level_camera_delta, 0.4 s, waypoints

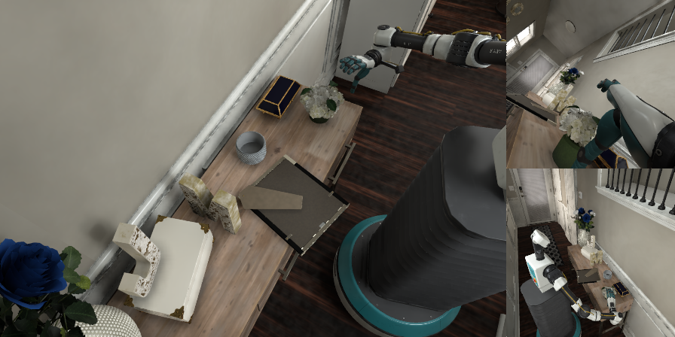R 288 889 871, -65 44 -62, -31 -90 -31, 96, tips 15 -36 106, 21 130 107, 4 130 109, -13 131 104, -30 123 85. Base. Camera 1798, -5 86 52, 100 6 0

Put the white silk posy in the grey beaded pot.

R496508511499500500500t500500500i500500500m500499500r500500500l499502498 B515459489
